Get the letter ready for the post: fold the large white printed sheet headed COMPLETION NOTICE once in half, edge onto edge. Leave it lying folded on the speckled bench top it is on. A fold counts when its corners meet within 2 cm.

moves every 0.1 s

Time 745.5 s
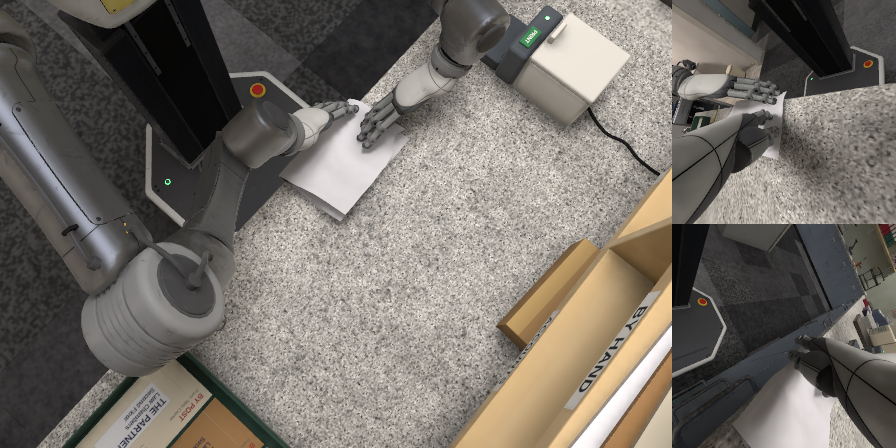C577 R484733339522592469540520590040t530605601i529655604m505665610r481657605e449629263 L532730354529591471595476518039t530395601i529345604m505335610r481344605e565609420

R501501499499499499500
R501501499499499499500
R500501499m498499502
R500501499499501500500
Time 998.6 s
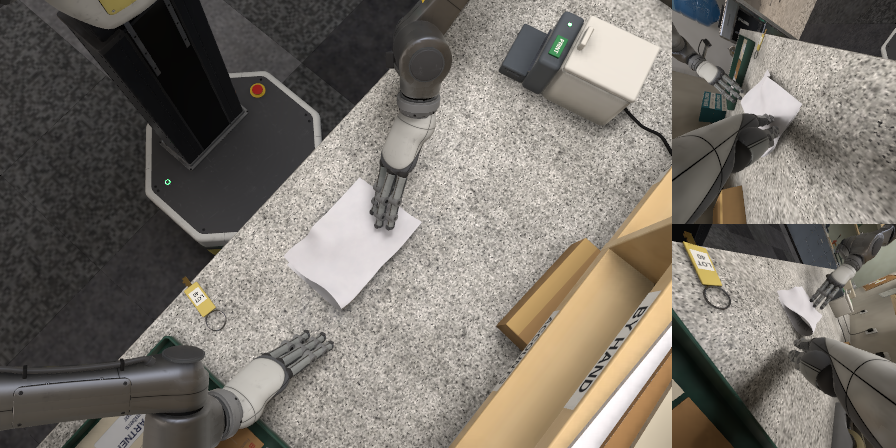C577 R470726236527591468555513582036t530605601i528652609m505663614r481657605e374627246 L529727329548585480562482576038t531395601i528348608m505335610r481343605e563631418

L500502501
L500503501
hold
L499502502
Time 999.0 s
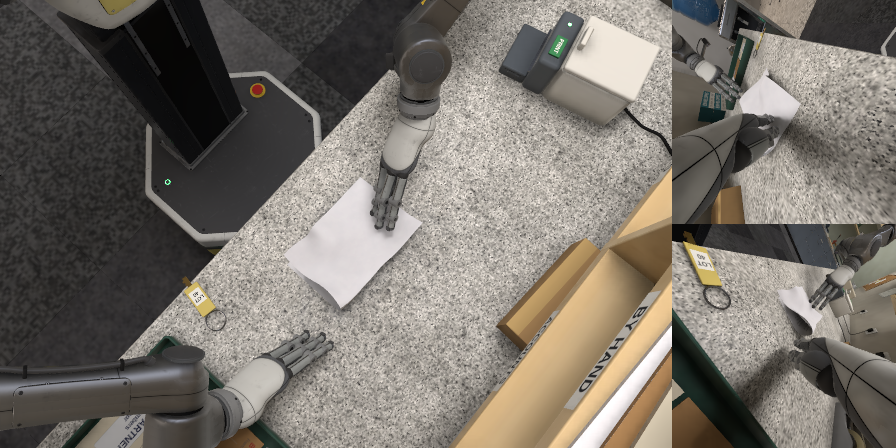C577 R470726236527591468555513582036t530605601i528652609m505663614r481657605e374627246 L529728329548585480562482576038t531395601i528348608m505335610r481343605e563632418

L499502502
hold
L500498501
L500496501
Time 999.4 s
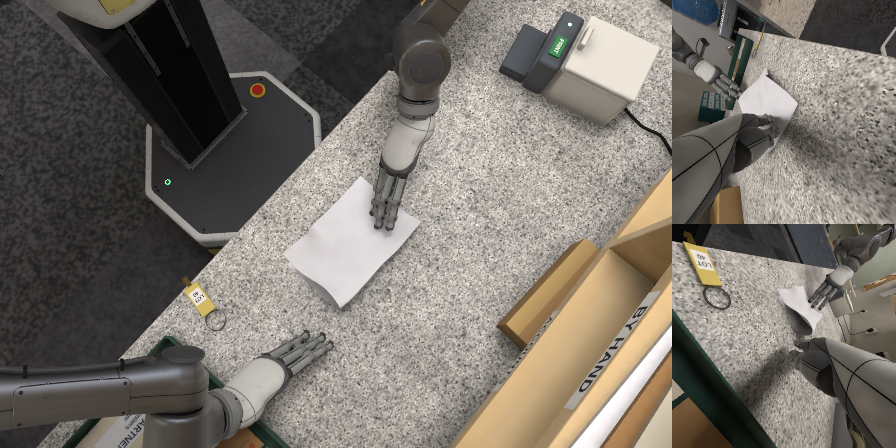C577 R470726236527591468555513582036t530605601i528652609m505663614r481657605e374627246 L529728329548585480562482576038t531395601i528348608m505335610r481343605e562633418

L500495501
L500495501
L500494501
L500494501
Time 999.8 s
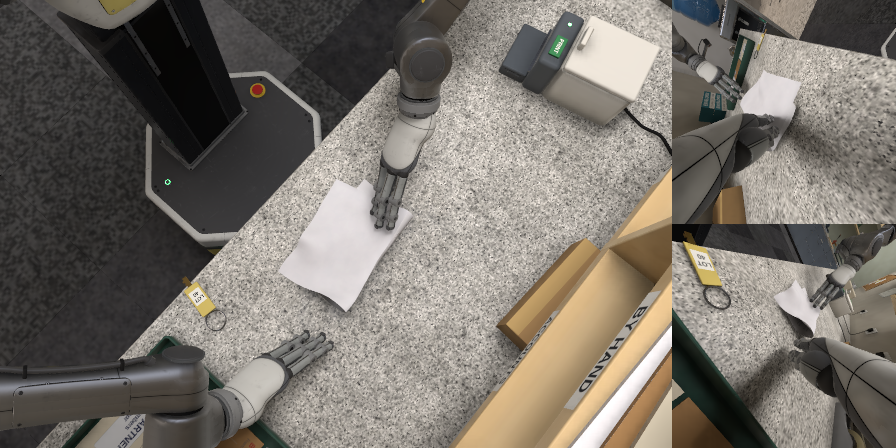C577 R470726236527591468555513582036t530605601i528652609m505663614r481657605e374627246 L529726329548585480562482576038t531395601i528348608m505335610r481343605e563631418

L500493501
L500492502
L500492502
L500492502
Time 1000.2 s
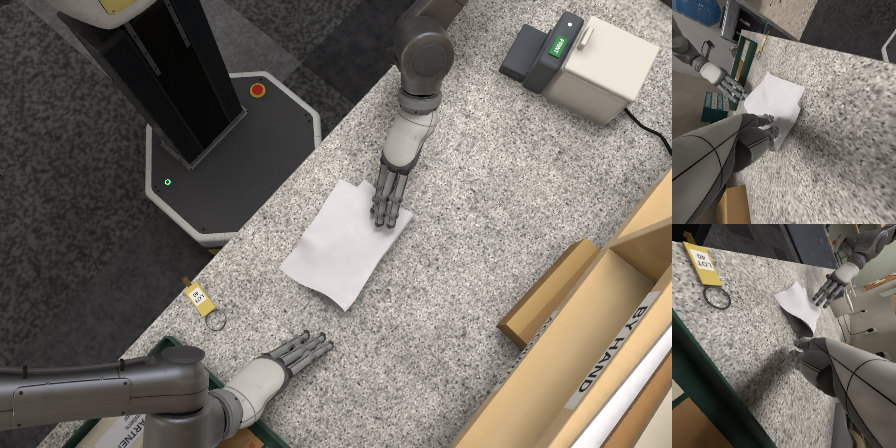C577 R470726236527591468555513582036t530605601i528652609m505663614r481657605e374627246 L529724329548585480562482576038t531395601i528348608m505335610r481343605e563629418

L500491501
L501489502
L502487503
L503486505
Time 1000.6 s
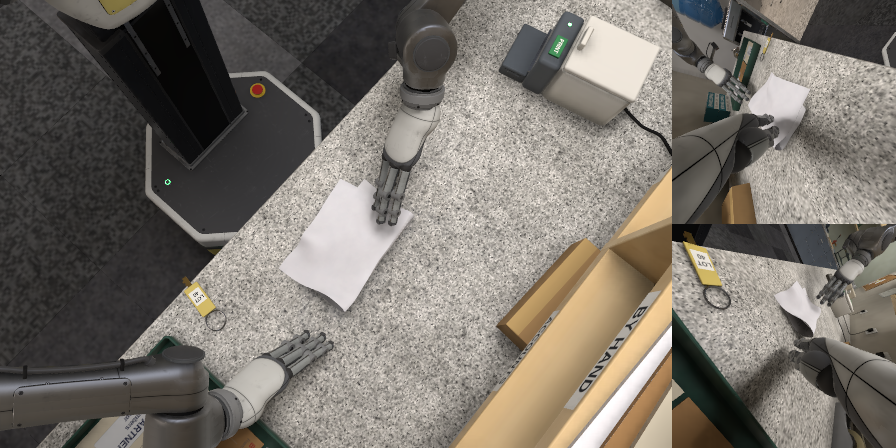C577 R470726236527591468555513582036t530605601i528652609m505663614r481657605e374627246 L529719330548585480562483576038t531395601i528348608m505335610r481343605e564625419

L504486506
L504489506
L506493507
L509497508500500501500
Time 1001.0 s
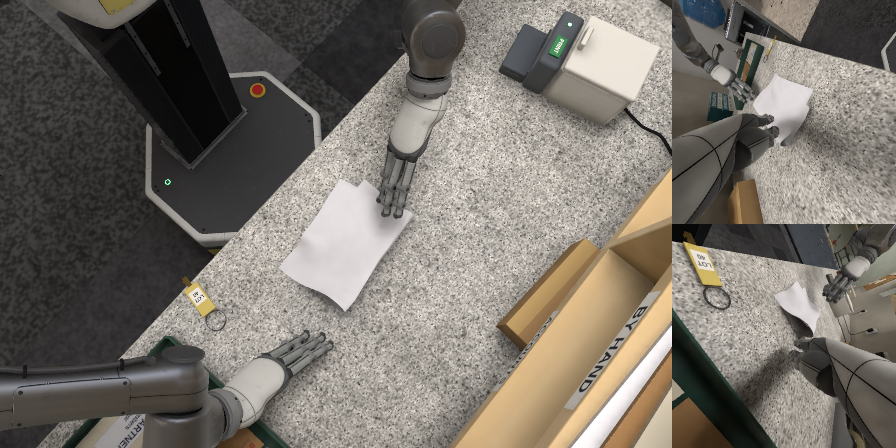C577 R470726236527591468555513582036t530605601i528652609m505663614r481657605e374627246 L532715332548585480562482576038t531395601i528348608m505335610r481343605e565621422

L511499510499500502500
L516501513499499503500
L520503515499499503500
L525505517498500503500
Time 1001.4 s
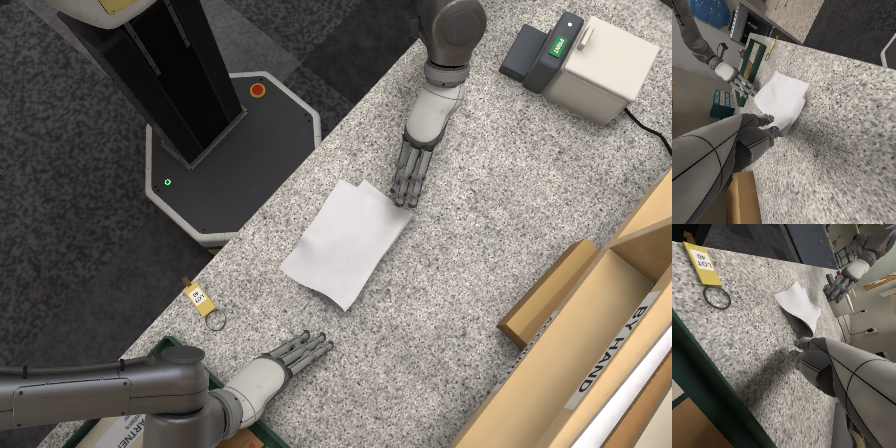C577 R470726236527591468555513582036t530605601i528652609m505663614r481657605e374627246 L538716336545587479562486577038t531395601i528348608m505335610r481343605e565620430

L527507519498500503500
L530510521499500503500
L529510520499500502500
L519506513
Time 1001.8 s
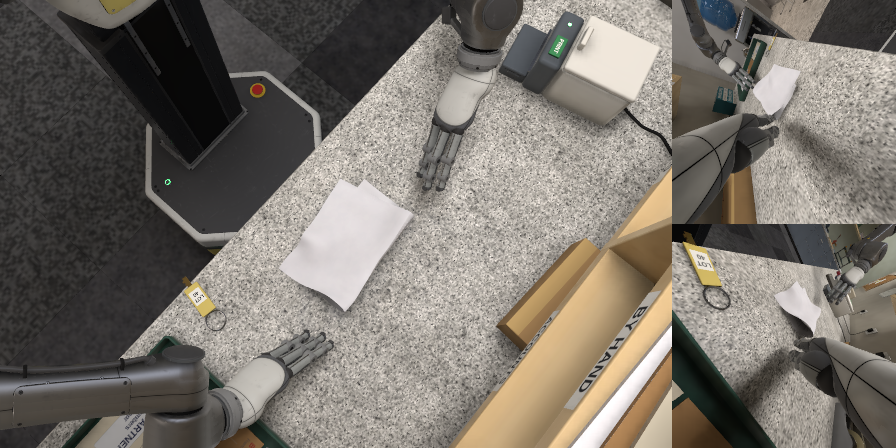C577 R471726236527591468555513582036t530605601i528652609m505663614r481657605e374627246 L550719344542588477563490577038t531395601i528348608m505335610r481343605e564621442

hold
L500500501500499500500
L499500500
R499498502
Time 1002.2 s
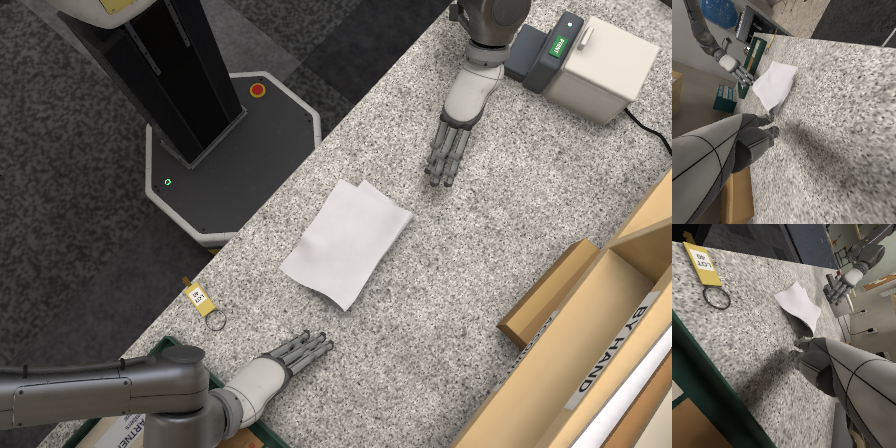C577 R471726236527591468555513582036t530605601i528652609m505663614r481657605e374627246 L552720345542588478562490577038t531395601i528348608m505335610r481343605e564621444

R498489505500503500500
R496480509500506500500e494484499
R495475511500508500500
R495475512500508500500
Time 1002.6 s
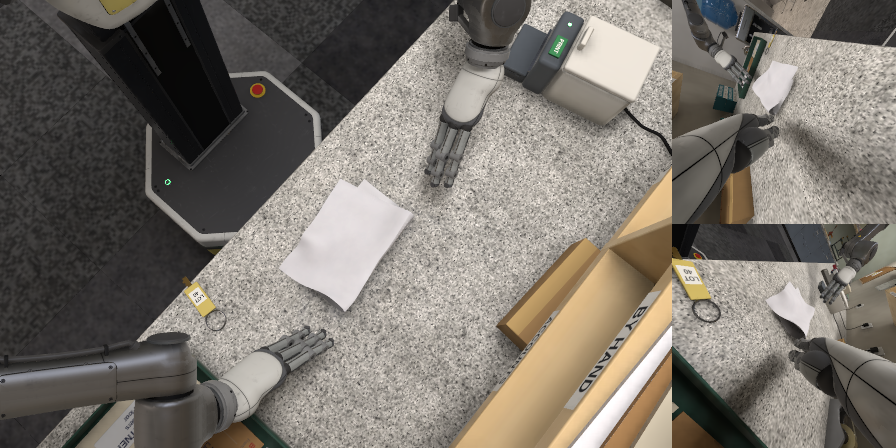C577 R469720238524591466561513578036t530605601i528652609m505663614r481657605e371621246 L552720345542588478562490578038t531395601i528348608m505335610r481343605e564621443

R496475511500508500500
R496476511500508500500
R496476511500509499500
R496478510500508499500
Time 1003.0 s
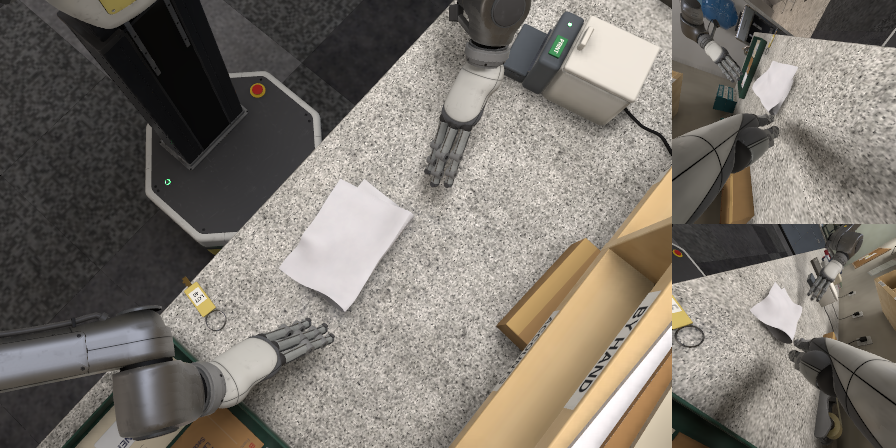C577 R468709242520591463570513570036t530605601i528652609m505663614r481657605e365617247 L552720345542588478562490577038t531395601i528348608m505335610r481343605e564621443

R497486507500505500500
hold
R500499501
hold
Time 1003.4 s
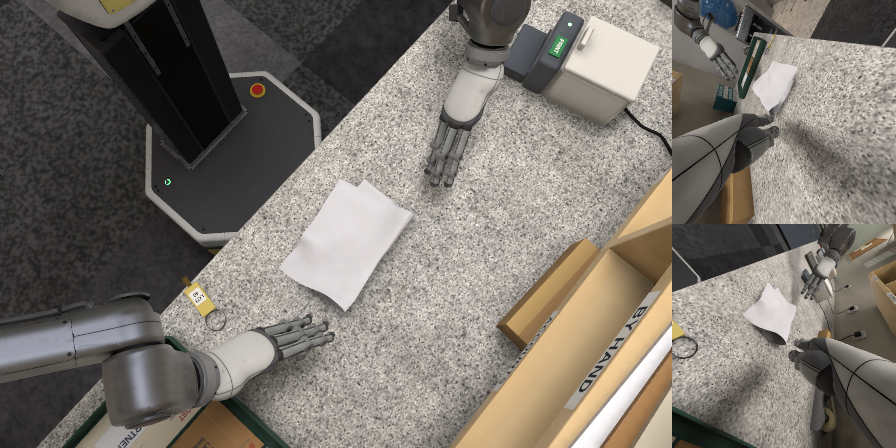C577 R467706244518591462573513567036t530605601i528652609m505663614r481657605e363617248 L552720345542588478562490577038t531395601i528348608m505335610r481343605e564621443

Rm500501498
Rt498490510i500498502m500497503r500499501
Rt491460529i499485513m501490508r502493507
Rt484424535i497472521m501470516r504482515
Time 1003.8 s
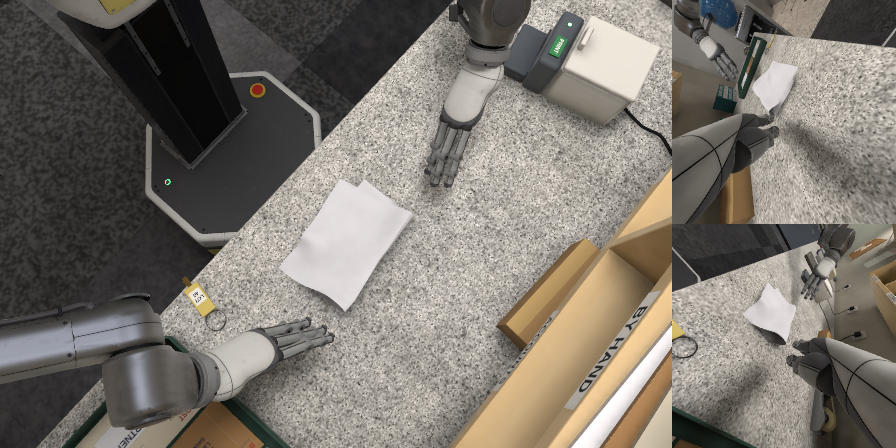C577 R467706244518591462573513567043t527591614i528645616m505655622r482654608e363616248 L552720345542588478562490577038t531395601i528348608m505335610r481343605e564621443

Rt482404520i497471518m501465514r506471520
Ri498479510m501467507r505469517
Rt494459495r503477510
Ri500497501m500492500r501487504
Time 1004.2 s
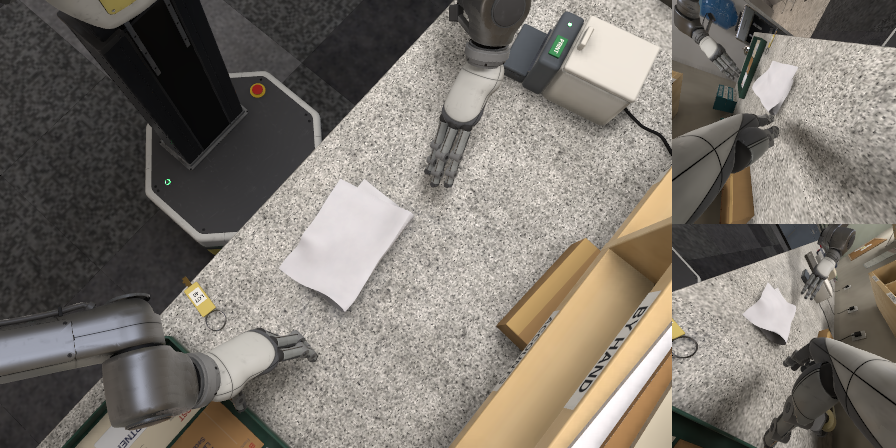C577 R467706244518591462573513567100t510497635i525611635m506615636r488618630e363617248 L552720345542588478562490577038t531395601i528348608m505335610r481343605e564621443

Rt499493498m500498500r501495501
R500499504500501500500t500501500i500501500m500497500r501497500
R504497517503506500500t501506501i500498500m500495500r500494500 L501499502
R508495531506512501500i500494500m500492500r500492500 L502500502
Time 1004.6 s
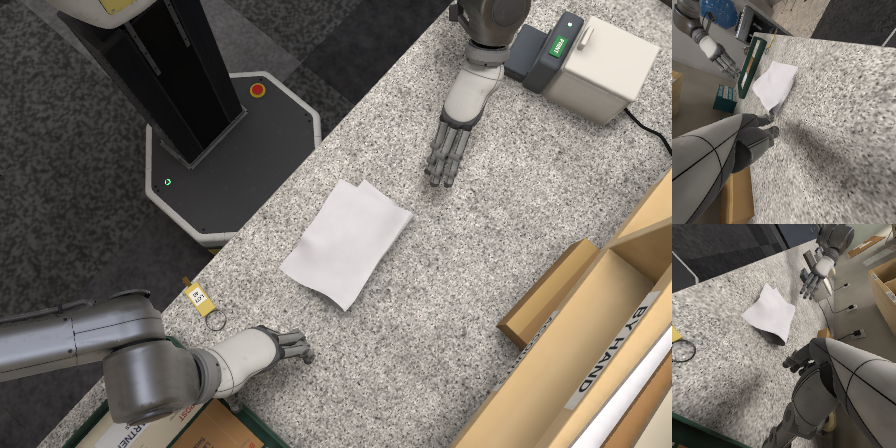C577 R467706246516592463576512564100t509494634i525609636m506610636r489611631e362618248 L552720345542588478562490577038t531395601i528348608m505335610r481343605e564621443

R510494538507515501500t501504500m500490500 L502501503
R511495539507515501500t501503500m500495500r500494500 L502501503499500501500
R511496537507515501500t500503500i500497500m500497500 L502501502
R511496536507515501500t499500500i500501500 L502501502
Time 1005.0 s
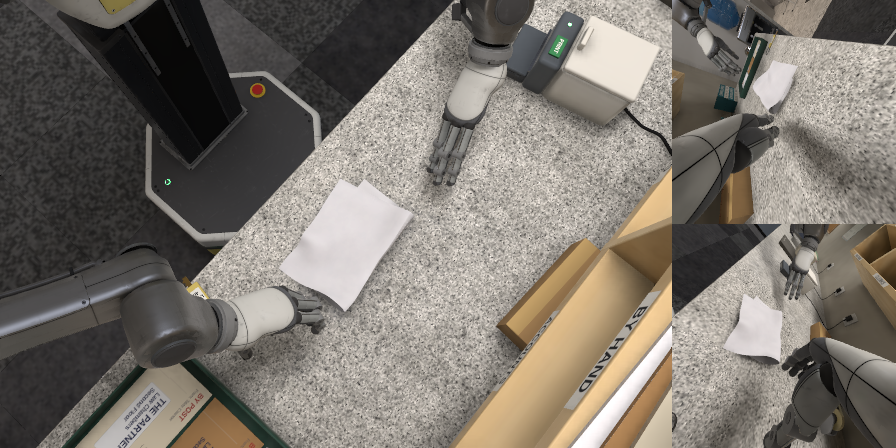C577 R472704262507595470588508547087t510499634i525603636m506602635r489602631e364628248 L553721346541588477563491578038t531395601i528348608m505335610r481343605e563622445

R511497535508515501500t500504500i500498500m500498500 L502501502
R512498533508515502500t500500499i500500499m500499500 L503501503
R512498532507515502500t500499500i500501500e522525501
R512498531507515501500t500504501i500498501m500499500e522524502 L502501502500500501500
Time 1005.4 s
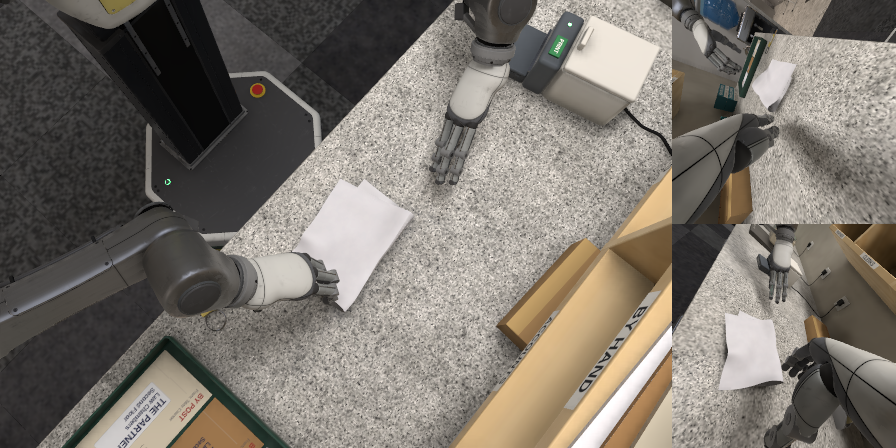C577 R476703276499598480596507527086t510500634i525603635m506601635r489602631e371639249 L554722347541588477563491578038t531395601i528348608m505335610r481343605e563622445

R513498529507516501500t500502500i500498500m501500500 L502501502
R514498528508515501500m500501500 L502500503
R514499526508515501500m500501500 L502500503
R514499524507515501500m500498500r500498500 L502501502
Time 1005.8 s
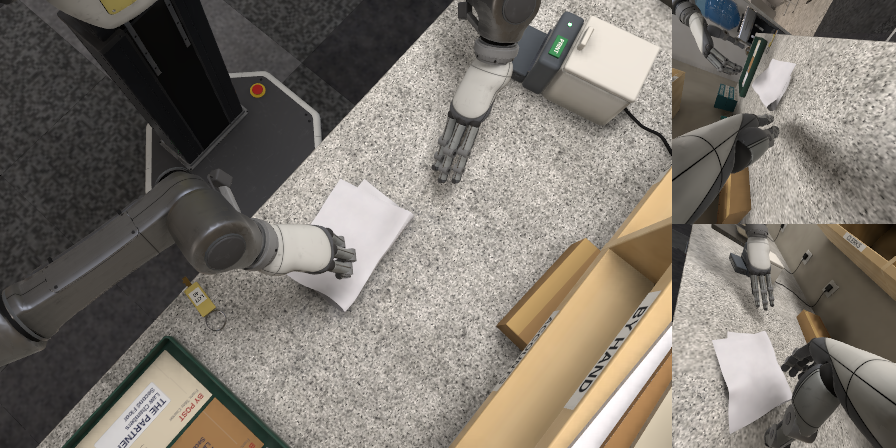C577 R482703288494600492600507506083t511502634i525601635m507601636r489602631e380650251 L555722348540589477563492577038t531395601i528348608m505335610r481343605e563622446

R515499522506515500500t501504500i500496500m500494500r500494500 L501501502
R516500522504514499500t501507500i500492500m500491500r500491500 L501501502
R516501521501514497500t502510500i500490500m500490500r500490500 L502501502499500501500
R515502521498514495500t501505500i500495500m500495500r500495500 L502501502
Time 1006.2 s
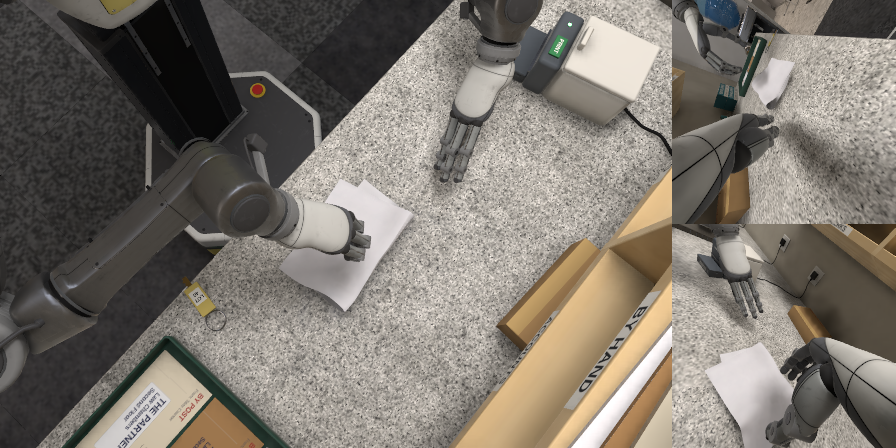C577 R489703298494600500599506484067t512509634i525593635m507592636r489592631e391661256 L556723348539589477563493578038t531395601i528348608m505335610r481343605e563623447

R514503520496513493500t501504500i500495500m500496500r500496500 L502500502
R515505520496513493500t500501500i500499500m500499500r500497500 L502500502
R515506519496513493500t500505500i500497500m500498500 L501500502
R514508519496513493500t500501500i500499500e523526525 L501501502
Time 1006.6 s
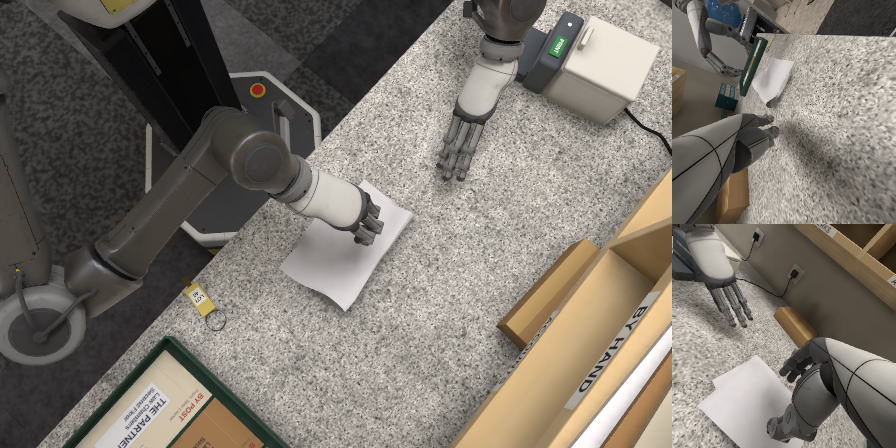C577 R496705306503600495594495465060t512513634i524589635m507588636r489588631e400675266 L557723349539589476563493578038t531395601i528348608m505335610r481343605e563623448

R514509518496513493500t500501500 L502501502
R514510518496513493500t500505500i500497500m500498500 L502501502
R515511517496513493500t500501500i500499500m500499500 L501500502500500501500
R515511516496513493500 L501500502
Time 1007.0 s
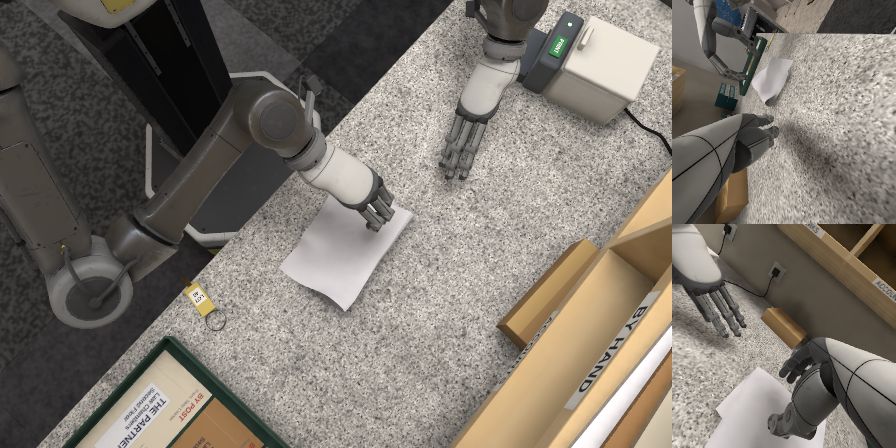C577 R503709313512599488584484448054t513516634i524587635m506586636r489588631e408685278 L558724350538589476563494578038t531395601i528348608m505335610r481343605e563624448

R515512515496513493500m500501500 L502501501
R515513514497513493500e519515527 L501501501
R515513512497513493500e519512526 L501500501
R514512511496513493500e517510526 L501500502
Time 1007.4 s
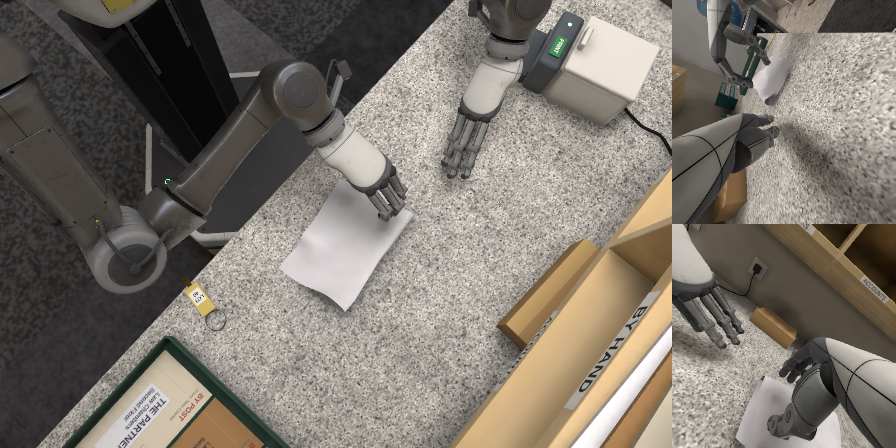C577 R510715318518596481570473434056t513515634i524587635m507587636r489588631e416692290 L560725350538589476563494578038t531395601i528348608m505335610r481343605e563624449

R508508507
R502503503499503498500 L499500501499500500500
L499499499
R498499499 L499498499500500500500
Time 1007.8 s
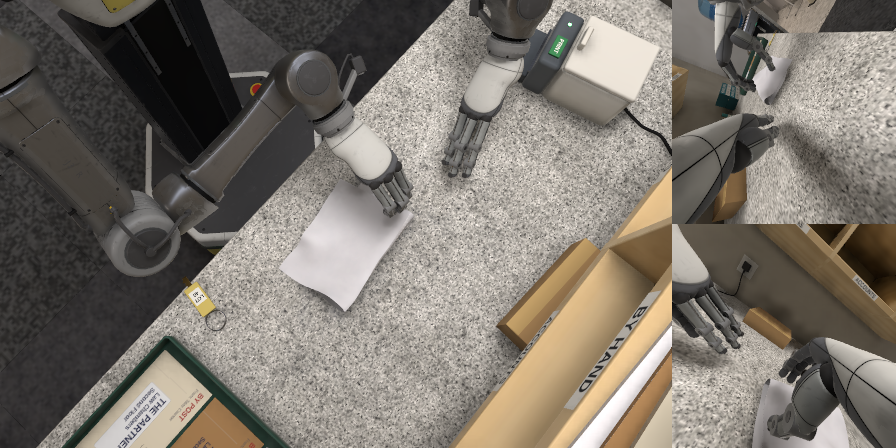C577 R513717320521595477564469430056t513515634i524587635m507587636r489588631e419694295 L560725351538589475563495578038t531395601i528348608m505335610r481343605e562625449

hold
hold
hold
hold
R497499500 L498499499
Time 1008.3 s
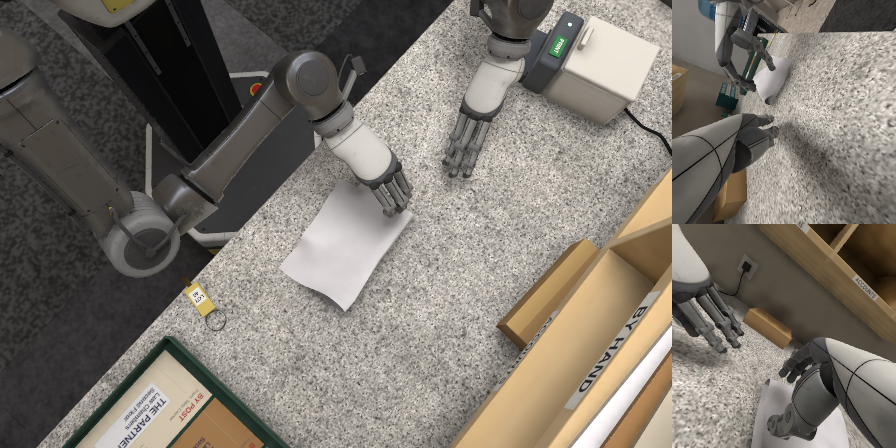C577 R513717320521595477564469430056t513515634i524587635m507587636r489588631e419694295 L560725351538589475563495578038t531395601i528348608m505335610r481343605e562624449

R497499499
hold
hold
hold
R499506499
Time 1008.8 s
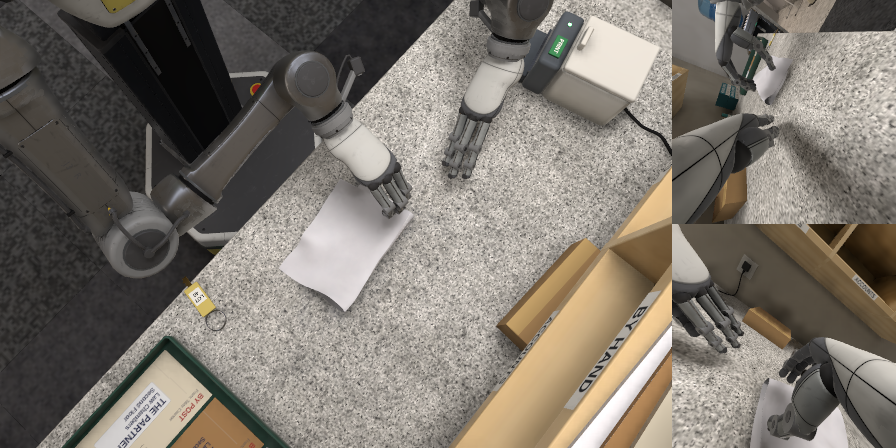C577 R512717320521595477564469430056t513515634i524587635m507587636r489588631e418694295 L560725350538589475563495578038t531395601i528348608m505335610r481343605e562625449

R499512499
R499514498499500499500
R499512499
R499510499499500499500
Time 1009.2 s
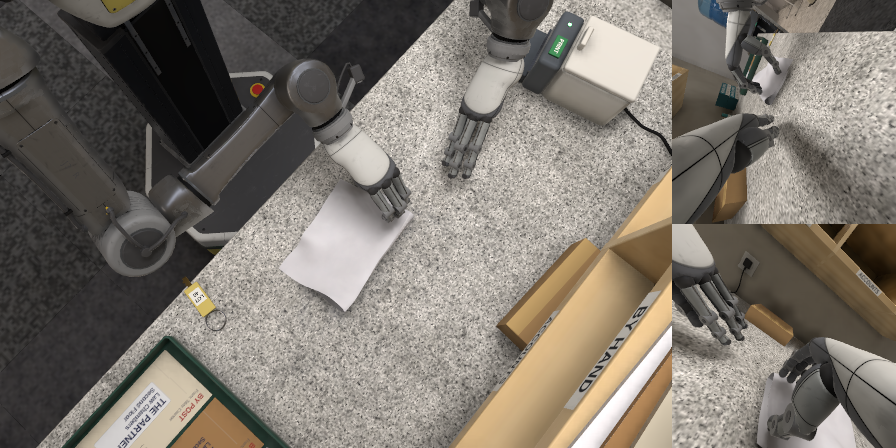C577 R512723319521595476564468430056t513515634i524587635m507587636r489588631e416695295 L560725350538589476563495578038t531395601i528348608m505335610r481343605e562625449

R499508500
R498507500
R498505500500500499500
R499505499e501499497
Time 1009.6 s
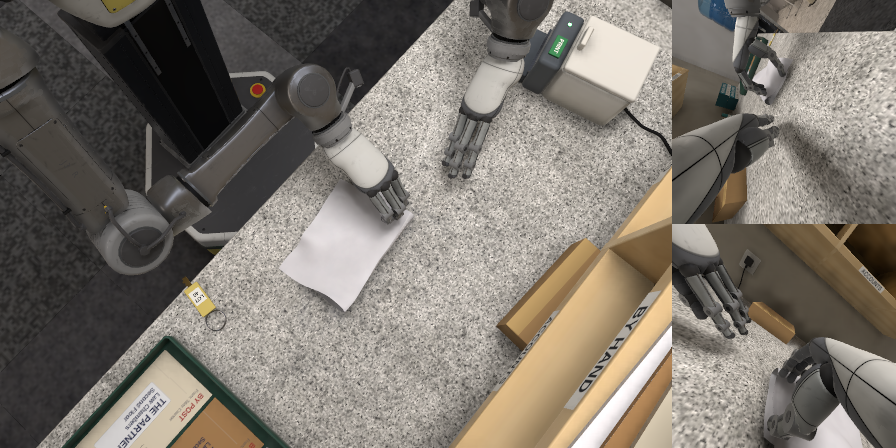C577 R512726319522594475564467430056t513515634i524587635m507587636r489588631e415695296 L560725350538589475563495578038t531395601i528348608m505335610r481343605e562625449

R499504500
R499503500499500500500
R498501500
R498501500
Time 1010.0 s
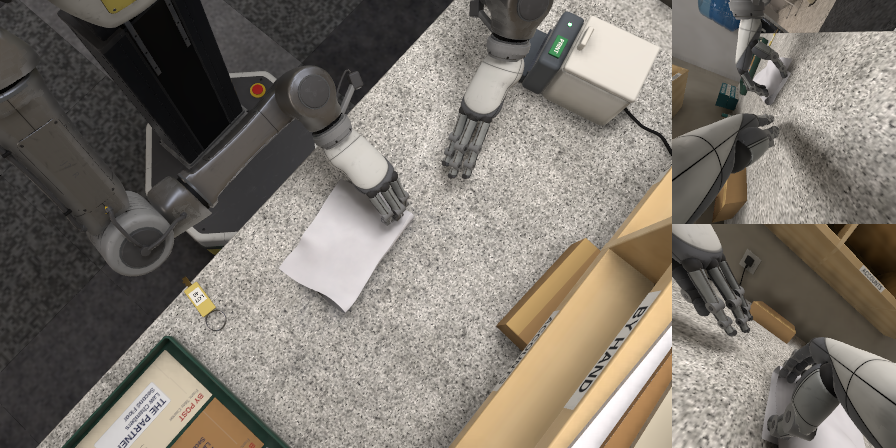C577 R513727319522594475563466430056t513515634i524587635m507587636r489588631e416695295 L560725350538589475563495578038t531395601i528348608m505335610r481343605e562625449

Rt500498500i500501500m500501500r500502500
R500500499501500500500t499496500i500502500m500502500
R501500498502500501500i500501500m500501500r500501500
R501501497502500502500t499494500i500503500m500503500r500503500
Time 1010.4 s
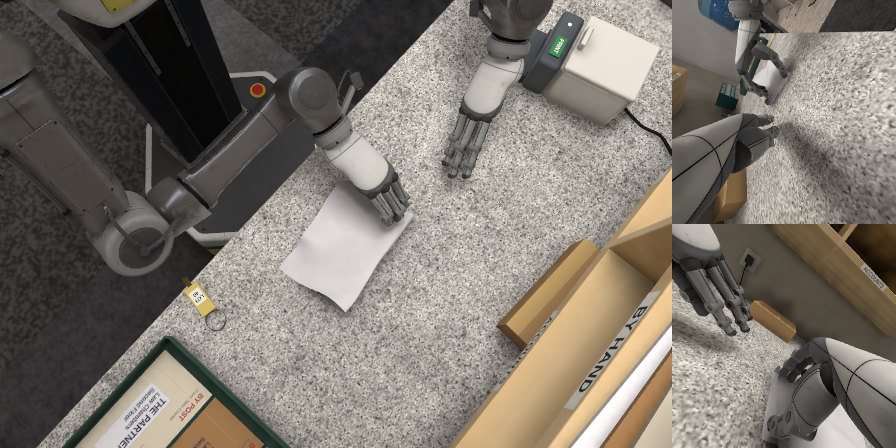C577 R513727319521595476564468430059t513514634i525589635m507589636r489589631e416695295 L560725350538589476563495578038t531395601i528348608m505335610r481343605e562625449

R501501498502500502500i500501500m500501500r500501500
R501501498502500502500t499492500i500504500m500504500r500504500
R501501498502500501500t499495501i500501500m500501500r500501500
R501500498502500501500t499491500i500504500m500504500r500504500
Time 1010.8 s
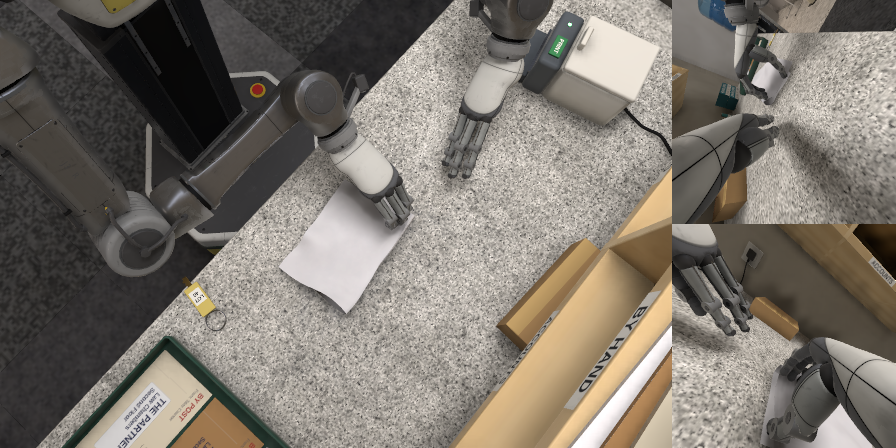C577 R514727318519596479565472429065t512511634i525592635m507592636r489592631e416695295 L560725350538589475563495578038t531395601i528348608m505335610r481343605e562625449

R501501498502500501500t499493500i500501500m500501500r500501500
R501501498501500502500t498490499i500504500m500504500r500504500
R501501498501500501500t499492500i500502500m500502500r500502500
R501501498501500501500t498489499i500505500m500505500r500505500
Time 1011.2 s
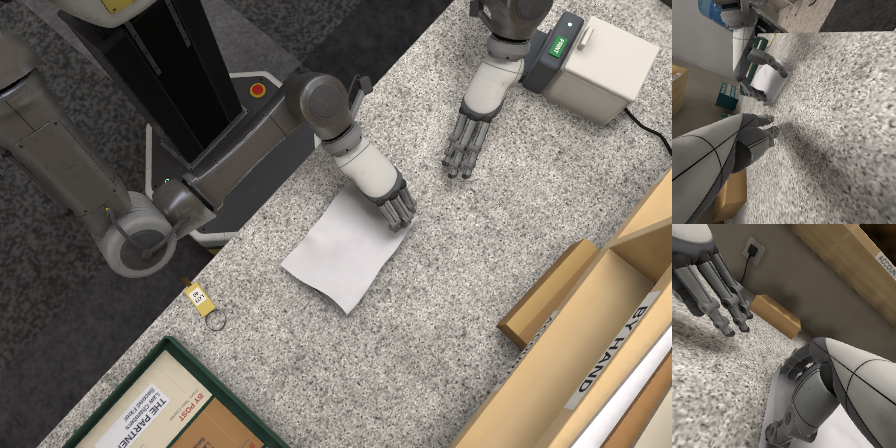C577 R515727317516597482565476428074t511505634i525595635m507595636r489596631e417694295 L560725350538589475563495578038t531395601i528348608m505335610r481343605e562625449

R500501498501500501500
Rt499491499
hold
Rt499496499
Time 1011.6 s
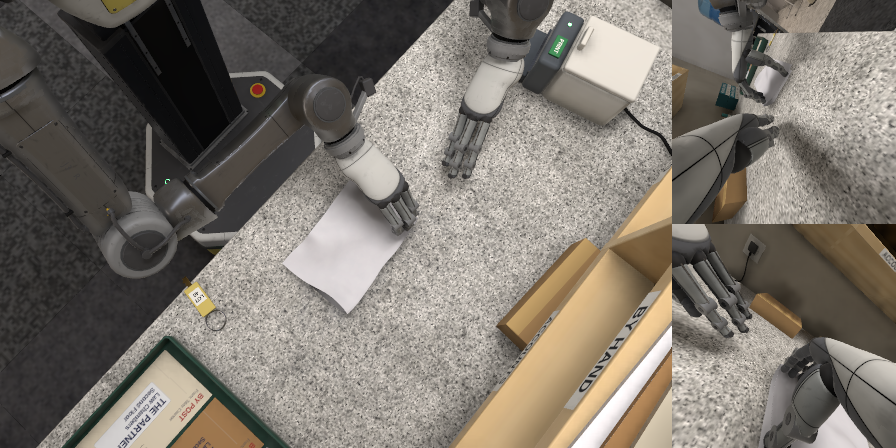C577 R515727317515597483566477428084t510499634i525599635m507599636r489599631e418694295 L560725350538589475563495578038t531395601i528348608m505335610r481343605e562625449

Rt500502500i500498500m500499500r500498500
Rt500509501i500496500m500498500r500494500
Rt501514501i500493500m500496499
Rt500513501r500496500
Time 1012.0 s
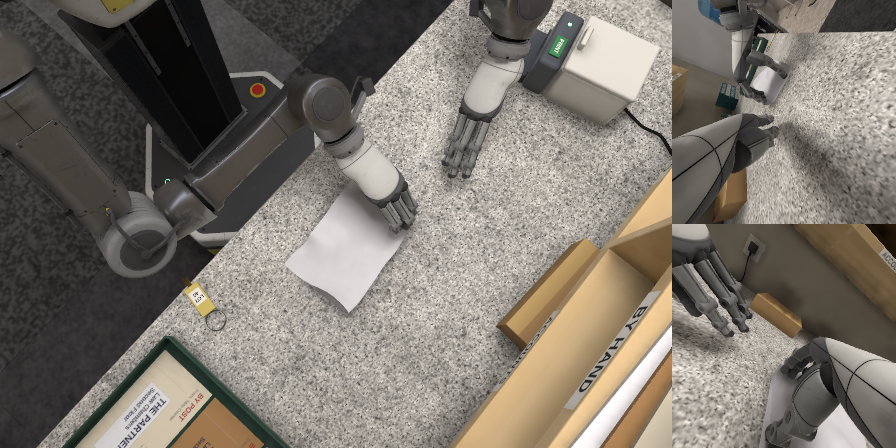C577 R515728317515597483566477428070t512508634i525594635m507596635r489594631e418694295 L560725350538589475563495578038t531395601i528348608m505335610r481343605e562625449

Rt500509500i500494500m500496500r500496500
Rt499494499i500506500m500503501r500505500
Rt498489499i500508500m500505501r500507500
Rt498487499m500505500r500507500
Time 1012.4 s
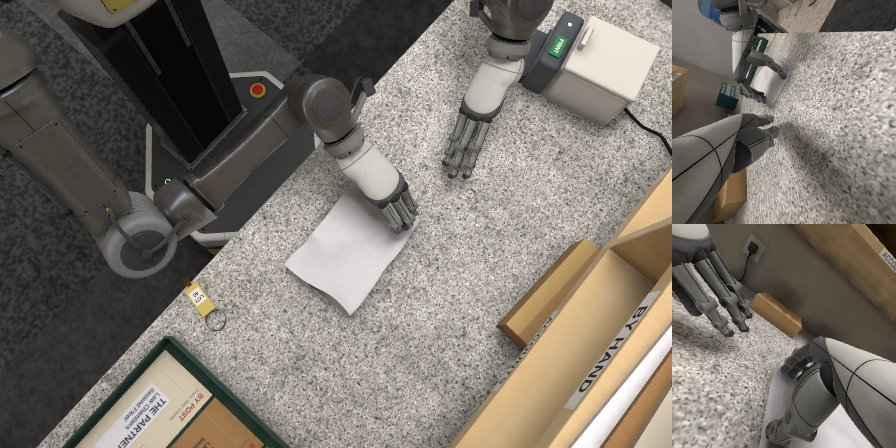C577 R515728317515597483566477428076t511506634i525598636m507598636r489598631e418694295 L560725350538589475563495578038t531395601i528348608m505335610r481343605e562625449

Rt498490499
Rt499492499
hold
hold
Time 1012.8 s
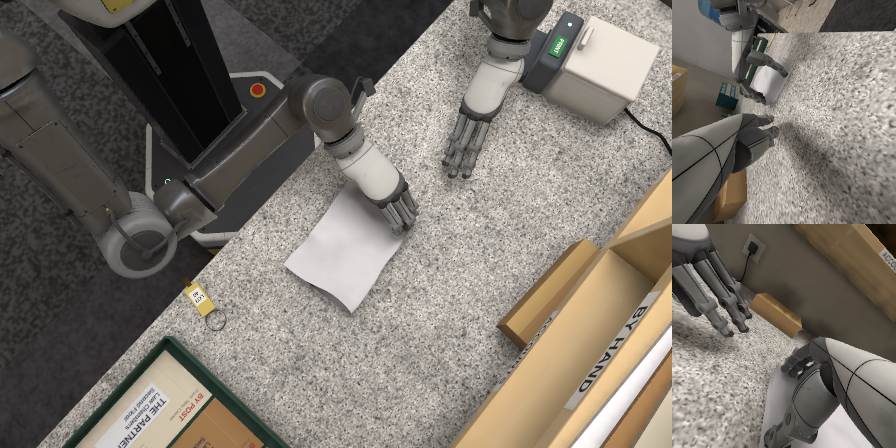C577 R515728317515597483566477428082t510501634i525599635m507599635r489600631e418694295 L560725350538589475563495578038t531395601i528348608m505335610r481343605e562625449

hold
R500499499504500503500t500497499
R502498497508500507500
R503496496510500508500t500501500e510494496
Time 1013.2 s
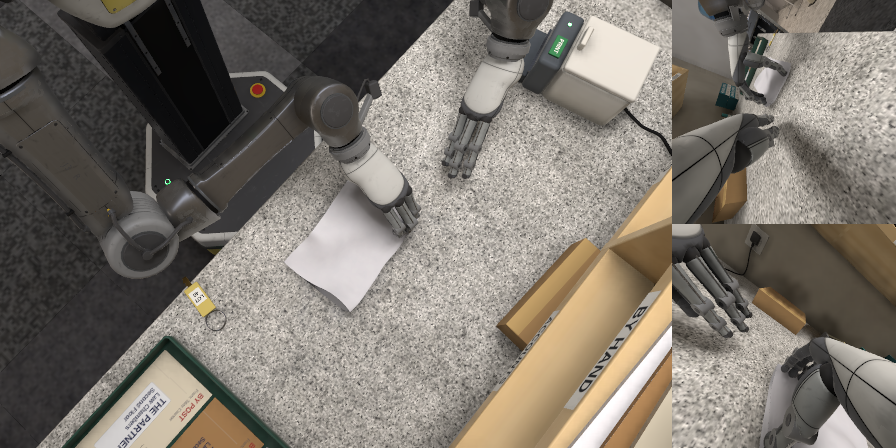C577 R516727317508599490567487427085t510498633i525599635m507599635r489600631e419694295 L560725350538589475563495578038t531395601i528348608m505335610r481343605e562625449

R503496496509500508500t501504501
R503497496508500507500
R504498496508500507500
R503498496508500507500
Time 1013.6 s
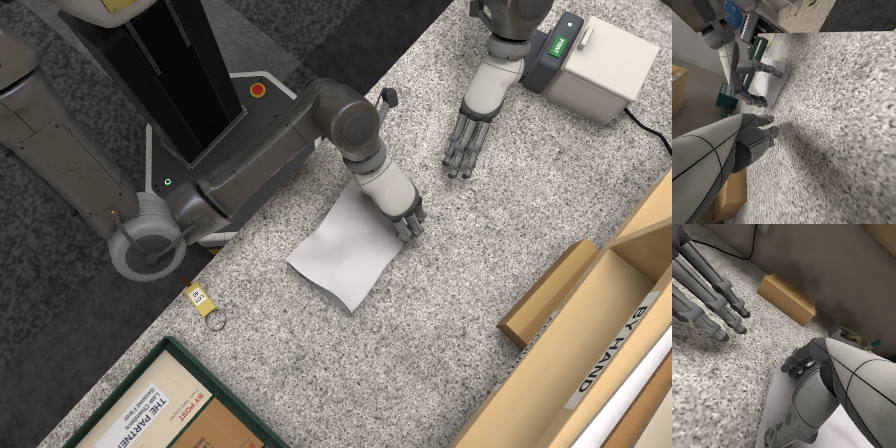C577 R517727315497600503567504426081t511502634i525599635m507599635r489600631e422692294 L560725350538589475563495578038t531395601i528348608m505335610r481343605e562625449

R503498496507500506500t500501500
R502499495506500506500
R502499495506500506500
R502498496506500505500
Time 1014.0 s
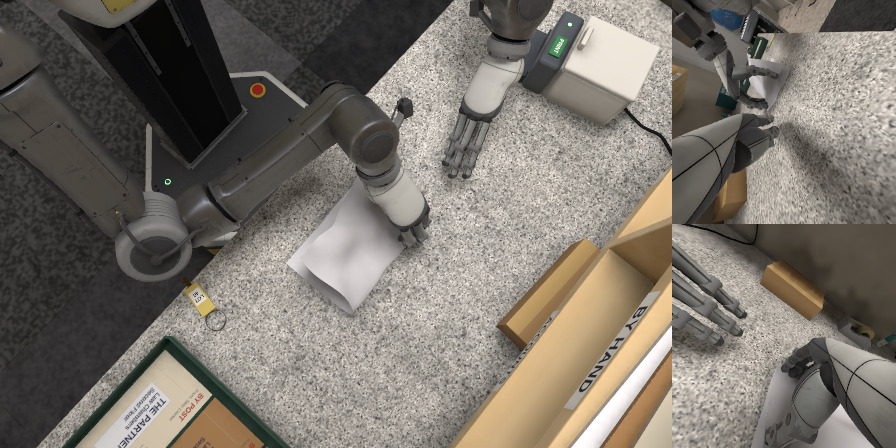C577 R518727314488598512566517427080t511503634i525599635m507599635r489600631e426690293 L560725350538589476563495578038t531395601i528348608m505335610r481343605e562625449

R501499497506500504500
R500499498503500503500
R499499499501500501500
hold
